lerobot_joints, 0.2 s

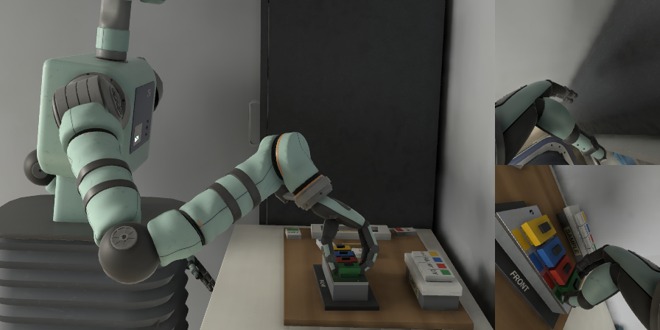R joints 26 48 -7 117 59 -109 50, 507 -358 923, 6 -34 -94, 99 10 3, 28, tips 11 17 104, 17 58 105, 4 59 105. L joints -50 -4 -7 118 23 -26 84, 199 216 673, 63 -58 -51, -28 -79 54, 81, tips 13 10 103, 18 -89 104, 3 -89 105. Torso joints 238. Base. Camera 417 -1433 1301, -7 98 -20, 100 7 0
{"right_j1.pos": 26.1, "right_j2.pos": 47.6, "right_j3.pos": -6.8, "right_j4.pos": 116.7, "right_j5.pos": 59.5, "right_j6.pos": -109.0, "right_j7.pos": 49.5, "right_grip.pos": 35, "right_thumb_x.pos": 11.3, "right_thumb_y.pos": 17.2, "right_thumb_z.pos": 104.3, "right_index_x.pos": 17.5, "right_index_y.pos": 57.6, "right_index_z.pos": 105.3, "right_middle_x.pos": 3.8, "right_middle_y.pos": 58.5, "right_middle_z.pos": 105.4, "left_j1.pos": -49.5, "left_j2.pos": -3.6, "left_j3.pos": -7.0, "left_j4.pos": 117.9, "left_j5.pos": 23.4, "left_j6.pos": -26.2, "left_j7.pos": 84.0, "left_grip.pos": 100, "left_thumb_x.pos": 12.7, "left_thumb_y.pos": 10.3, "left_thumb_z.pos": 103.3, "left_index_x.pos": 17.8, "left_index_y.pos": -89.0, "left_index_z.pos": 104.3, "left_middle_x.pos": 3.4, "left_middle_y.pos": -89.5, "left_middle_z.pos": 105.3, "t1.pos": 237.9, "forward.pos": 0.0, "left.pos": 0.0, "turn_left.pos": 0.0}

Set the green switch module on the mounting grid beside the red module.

{"right_j1.pos": 26.0, "right_j2.pos": 47.6, "right_j3.pos": -6.7, "right_j4.pos": 116.8, "right_j5.pos": 59.6, "right_j6.pos": -109.1, "right_j7.pos": 49.6, "right_grip.pos": 18, "right_thumb_x.pos": 12.3, "right_thumb_y.pos": 23.2, "right_thumb_z.pos": 103.3, "right_index_x.pos": 17.5, "right_index_y.pos": 53.1, "right_index_z.pos": 104.3, "right_middle_x.pos": 3.8, "right_middle_y.pos": 55.5, "right_middle_z.pos": 105.0, "left_j1.pos": -49.6, "left_j2.pos": -3.6, "left_j3.pos": -7.0, "left_j4.pos": 118.0, "left_j5.pos": 23.4, "left_j6.pos": -26.2, "left_j7.pos": 84.0, "left_grip.pos": 100, "left_thumb_x.pos": 12.7, "left_thumb_y.pos": 10.2, "left_thumb_z.pos": 103.3, "left_index_x.pos": 17.8, "left_index_y.pos": -89.0, "left_index_z.pos": 104.3, "left_middle_x.pos": 3.4, "left_middle_y.pos": -89.4, "left_middle_z.pos": 105.3, "t1.pos": 237.6, "forward.pos": -0.1, "left.pos": -0.1, "turn_left.pos": 0.0}
